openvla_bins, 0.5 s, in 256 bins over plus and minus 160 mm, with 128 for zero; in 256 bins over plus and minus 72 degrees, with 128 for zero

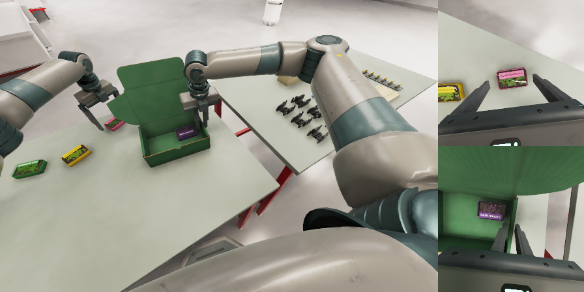R -74 -91 677, -4 53 85, 92 -30 23, 22. L -499 -127 745, -7 58 81, 48 -69 54, 122. Base. Camera 554, 0 -61 -79

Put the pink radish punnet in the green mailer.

161 96 95 126 112 103 51 126 129 127 128 128 128 168 128 128 128
